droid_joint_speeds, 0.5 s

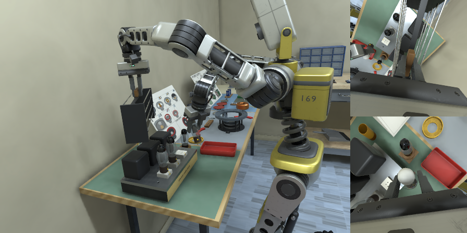R joints 102 -17 -104 85 -96 86 -55, 376 132 162, 35 -14 -92, -39 -92 -1, 43. L joints -37 139 39 73 128 -94 141, 481 351 373, 0 1 -100, 81 59 0, 14. Torso joints 462. Base. Camera -163 972 556, 58 -76 -31, -81 -58 -9

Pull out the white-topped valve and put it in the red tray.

[-0.18, 0.09, 0.10, -0.29, 0.27, 0.04, 0.65, 0.70, 0.00, 0.00, 0.00, 0.00, 0.00, 0.00, 0.00, 1.00, 0.000, 0.000, 0.000, 0.000]
